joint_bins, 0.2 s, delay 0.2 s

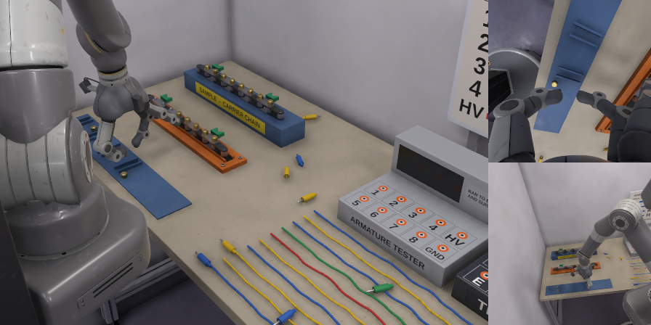R joints -45 29 -8 122 -4 30 24, 434 279 858, 8 1 -100, 100 5 8, 23, tips 0 -24 158, 30 125 157, 0 22 160, -30 124 157. Torso joints 748. Camera -289 -621 1557, 65 52 -55, 61 -79 -3

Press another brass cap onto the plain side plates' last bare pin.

126 131 127 129 129 124 131 39 128 128 128 128 128 128 128 128 128 128 128 128 128
